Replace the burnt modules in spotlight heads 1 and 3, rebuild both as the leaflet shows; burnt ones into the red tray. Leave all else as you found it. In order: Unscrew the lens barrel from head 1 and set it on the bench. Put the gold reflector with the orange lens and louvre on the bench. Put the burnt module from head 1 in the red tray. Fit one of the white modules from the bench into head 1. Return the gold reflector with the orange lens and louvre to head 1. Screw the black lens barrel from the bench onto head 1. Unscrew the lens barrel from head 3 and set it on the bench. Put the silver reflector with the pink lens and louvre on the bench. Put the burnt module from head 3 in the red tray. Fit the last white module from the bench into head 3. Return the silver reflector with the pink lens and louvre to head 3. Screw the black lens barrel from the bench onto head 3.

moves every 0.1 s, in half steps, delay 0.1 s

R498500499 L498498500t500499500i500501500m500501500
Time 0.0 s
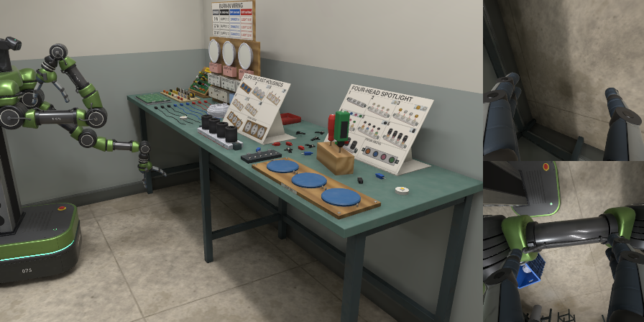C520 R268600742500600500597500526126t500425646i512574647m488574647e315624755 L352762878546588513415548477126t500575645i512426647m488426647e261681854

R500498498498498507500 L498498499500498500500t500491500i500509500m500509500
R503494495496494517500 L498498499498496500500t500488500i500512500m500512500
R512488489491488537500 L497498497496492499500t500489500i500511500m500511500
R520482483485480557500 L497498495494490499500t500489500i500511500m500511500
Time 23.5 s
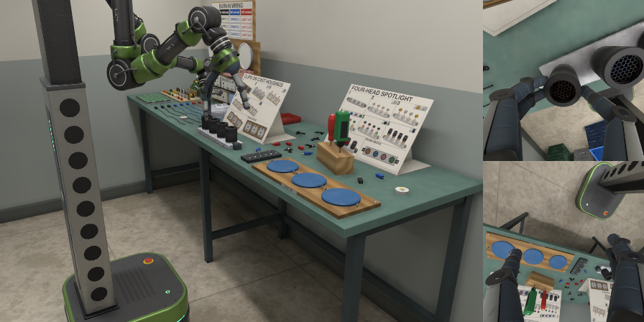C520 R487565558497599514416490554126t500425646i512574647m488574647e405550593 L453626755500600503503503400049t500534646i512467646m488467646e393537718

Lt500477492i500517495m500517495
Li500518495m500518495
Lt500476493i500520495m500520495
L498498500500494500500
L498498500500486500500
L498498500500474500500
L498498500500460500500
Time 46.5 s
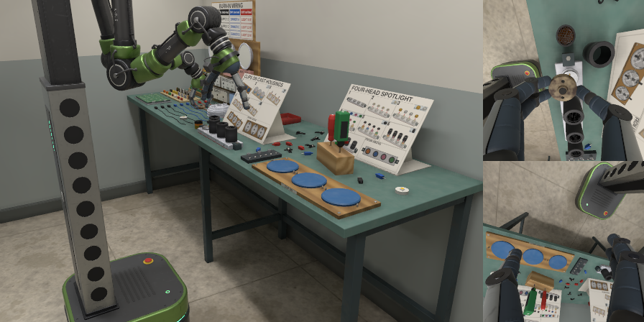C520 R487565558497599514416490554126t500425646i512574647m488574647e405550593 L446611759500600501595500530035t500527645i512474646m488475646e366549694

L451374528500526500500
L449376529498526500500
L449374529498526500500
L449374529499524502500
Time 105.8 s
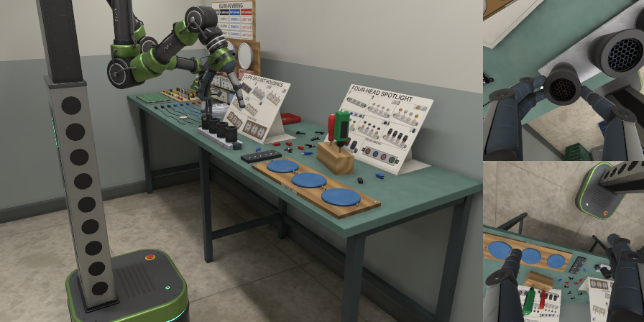C520 R484565563497599514418490556126t500425646i512574647m488574647e403550600 L452626755501600503484503401046t500531644i512467646m488469646e391539721

hold
hold
hold
L498498499500500500500
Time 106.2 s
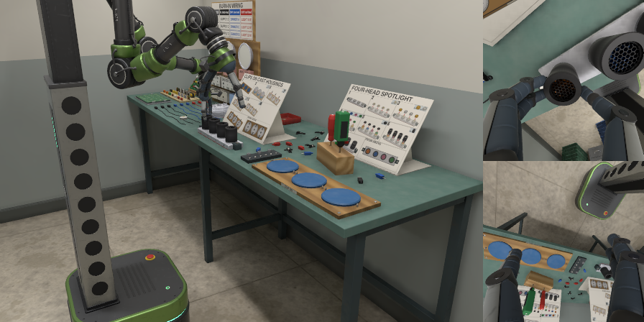C520 R484565563497599514418490557126t500425646i512574647m488574647e403550600 L453626755500600503488503401046t500531644i512467646m488469646e390540720

hold
hold
hold
L498498499500500500500
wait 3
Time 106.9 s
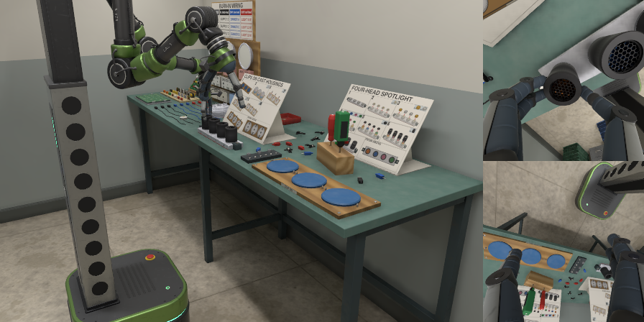C520 R484565563497599514418490557126t500425646i512574647m488574647e403550600 L453626755501600503487503401046t500531644i512467646m488469646e391540720

Lt500485497i500516497m500514497
Lt500494499i500506499m500505499
Lt500501500i500499500m500499500
Lt500502500i500498500m500498500
Lt500503500i500497500m500497500
Lt500504500i500497500m500497500
Lt500508500i500492500m500492500
Lt500507501i500494500
Lt500505501
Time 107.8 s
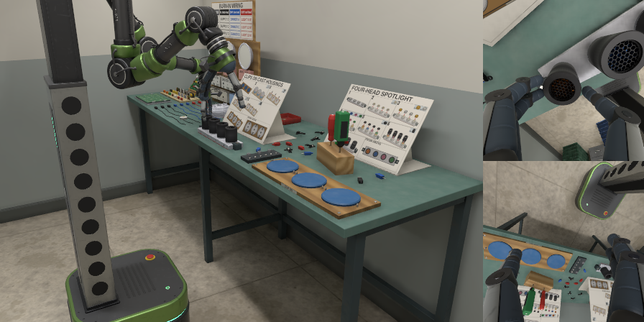C520 R484565563497599514418490556126t500425646i512574647m488574647e403550600 L452626754500600503487503401061t500539645i512460647m488462646e390540720

Lt500503501i500499500
L500496500
L500480500502498500500
L500458498
L503432489500500500500
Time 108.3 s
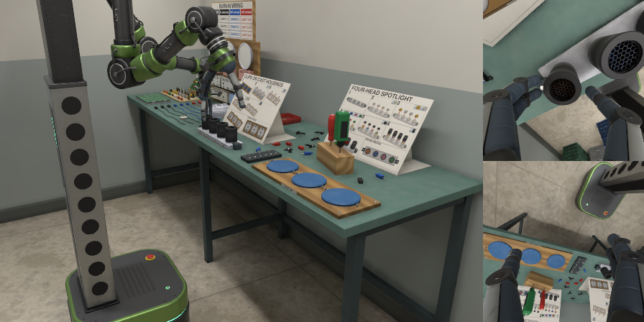C520 R484565563497599514418490556126t500425646i512574647m488574647e403550600 L453626755500600503487503401068t500543646i512458647m488458646e390540720

L511418477500504500500
L528428448500510500500
L544450419500516500500
L557476396500522500500
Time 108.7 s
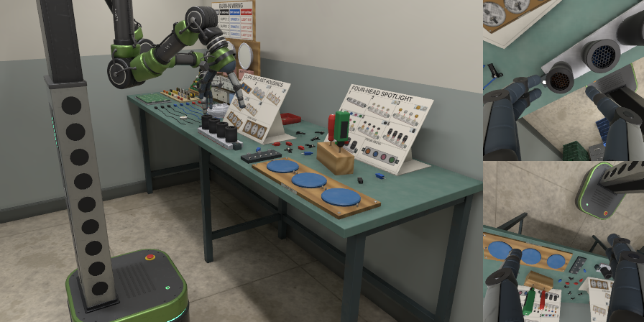C520 R484565563497599514418490556126t500425646i512574647m488574647e403550600 L454616753501600504487504401068t500543646i512458647m488458646e388542717

L565488385500524500500
L566496383500524500500
L566500383498524500500
L560518393498522500500
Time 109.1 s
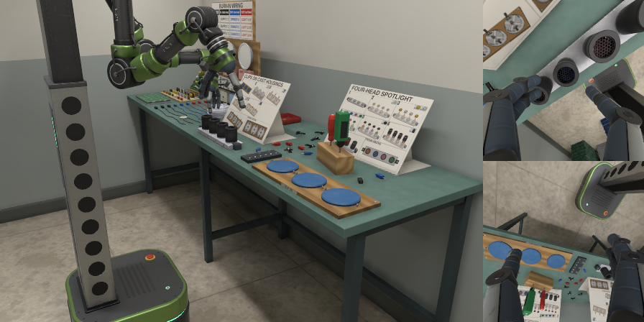C520 R484566563497599514418490557126t500425646i512574647m488574647e403550600 L464611735501600504474505404068t500543646i512458647m488458646e392542711

L553536405498520500500
L535556434500514498500
L520564462500508498500
L505562486
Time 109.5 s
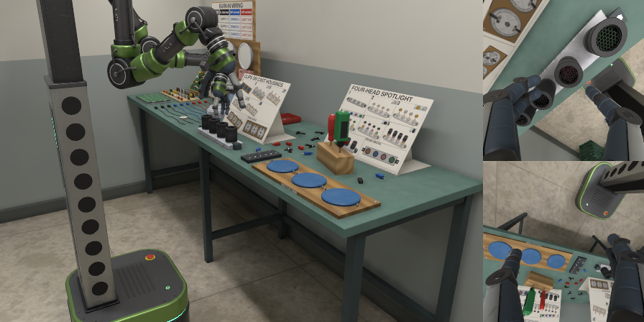C520 R484566563497599514418490556126t500425646i512574647m488574647e403550600 L474616719501600504463504407068t500543646i512458647m488458646e400539708

L499552496
L498534500
L498516500
hold
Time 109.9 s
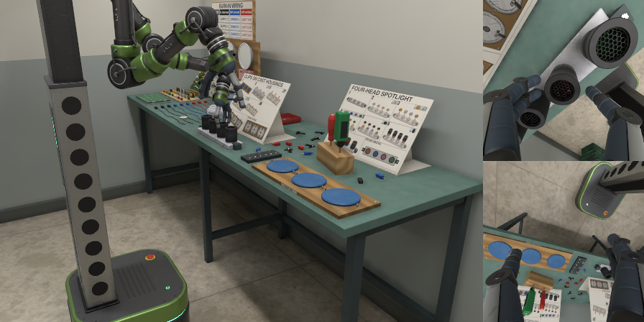C520 R484566563497599514418490556126t500425646i512574647m488574647e403550600 L475625717501600504462504408068t500543646i512458647m488458646e404536708

hold
hold
Lt500497500i500503500m500503500
Lt500489500i500512500m500512500
Lt500488500i500512500m500512500
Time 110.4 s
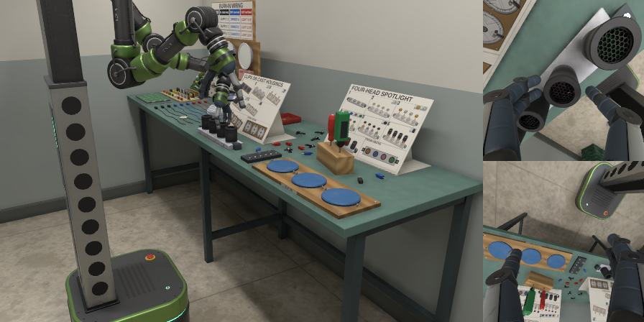C520 R484566563497599514418490556126t500425646i512574647m488574647e403550600 L475626717501600504462504408067t500543646i512458647m488459646e404536708

Lt500488500i500512500m500512500
Lt500496499i500502500m500503500
Lt500488496i500507498m500509498
Lt500479493i500514496m500516496
Lt500478492i500516495m500518495
Lt500476493i500519496m500521495
L498498500500496500500
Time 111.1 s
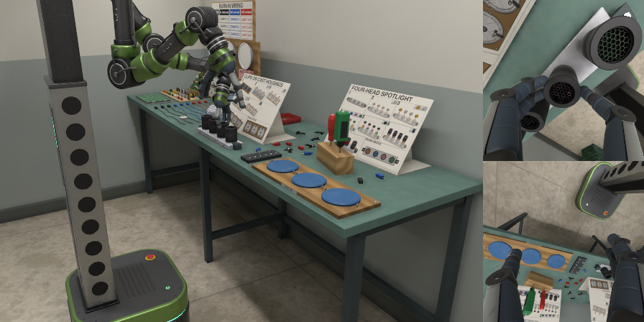C520 R484566563497599514418490556126t500425646i512574647m488574647e403550600 L475626717501600504462504408046t500532645i512469646m488467647e404536708

L498498500500488500500t500477493i500519496
L498498500498476500500
L498498500498462500500
L498498500498446500500
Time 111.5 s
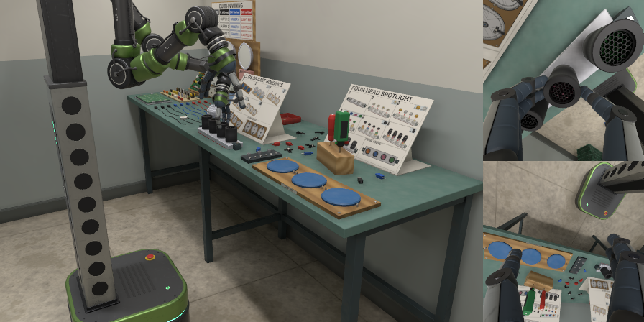C520 R484566563497599514418490556126t500425646i512574647m488574647e403550600 L475626717501600504466504406046t500531645i512469646m488467646e403537708

L498498500500436500500
L498498500500430500500
L496498501500430498500
L496498501500448498500
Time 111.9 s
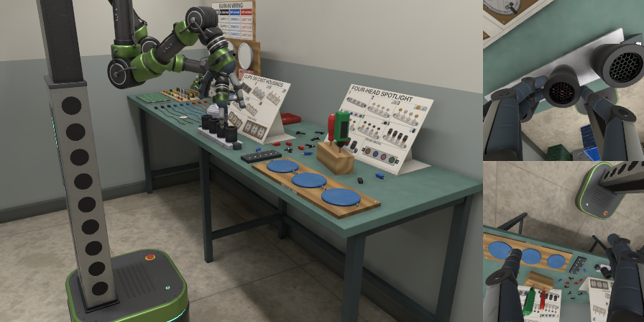C520 R484566563497599514418490556126t500425646i512574647m488574647e403550600 L475626717499600504501504400046t500531645i512469646m488468646e399539707

hold
hold
L496498499498496500500
hold
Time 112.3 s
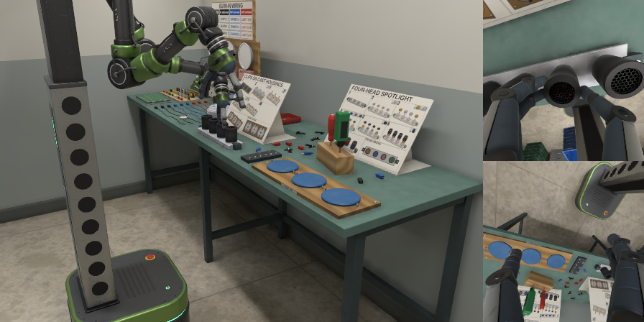C520 R484566563497599514418490557126t500425646i512574647m488574647e403550600 L475626717499600504519504402046t500531645i512469647m488468646e394542706

hold
hold
L496496499504500499500t500487497i500510498m500512498
L496492499508500500500t500499500i500501500m500501500
L500486500519500504500t500501500i500499500m500499500
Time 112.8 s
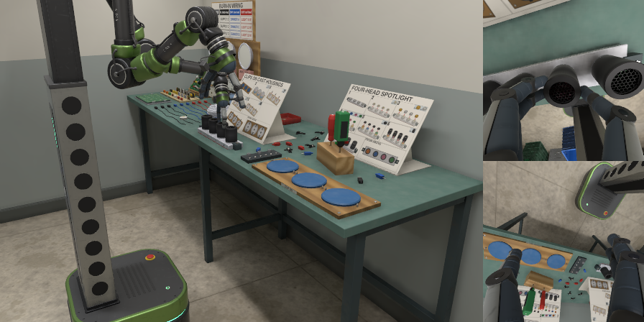C520 R484566563497599514418490556126t500425646i512574647m488574647e403550600 L475626717499600504520504402046t500532645i512469647m488467646e394542706

L505480503526500506500t500502500i500498500m500498500
L513480511530502505500t500502500i500497500m500496500
L525482525528504504500t500504500i500495500m500495500
L535488543519520502500t500503500m500497500
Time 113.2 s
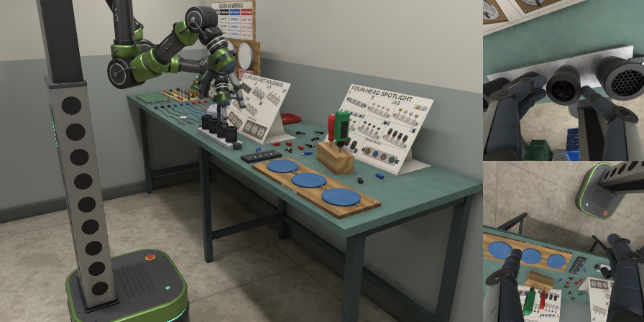C520 R484565563497599514418490557126t500425646i512574647m488574647e403550600 L476624718497599516520516403053t500536645i512467647m488465647e394542704

L539494560511538502500t500502500
L526496574504556501500
L504498577500562502500
L470500561500566500500t500495500
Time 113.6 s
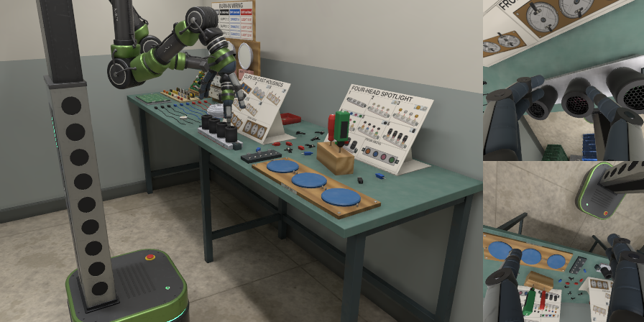C520 R484566563497599514418490557126t500425646i512574647m488574647e403550600 L482622726499597525504525403064t500544645i512463647m488462647e402538707

L443500536500566502500t500495500
L427500495499568502500t500497500
L435500460499568502500t500503501
L460502429500568502500t500506501
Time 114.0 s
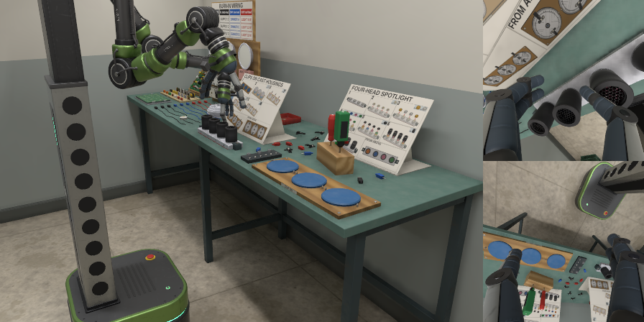C520 R484566563497599514418490556126t500425646i512574647m488574647e403550600 L479622734507597524475525406054t500534645i512463647m488462647e399539709

L489502414500568500500t500511502
L527502407498566500500t500515502
L561502411498566499500t500517502
L584504438500564498500t500509500
